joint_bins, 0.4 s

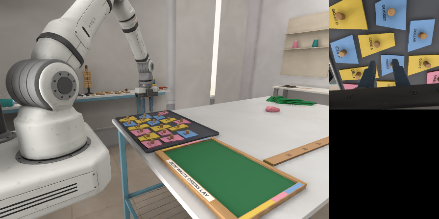R joints -36 37 104 -2 39 132, 495 308 75, 1 -3 -100, 100 -8 1, 31. Torso joints 488. Base. Camera 54 -505 318, 54 80 -25, 83 -56 0

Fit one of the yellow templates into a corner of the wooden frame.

126 130 125 127 131 132 71 128 128 128 128
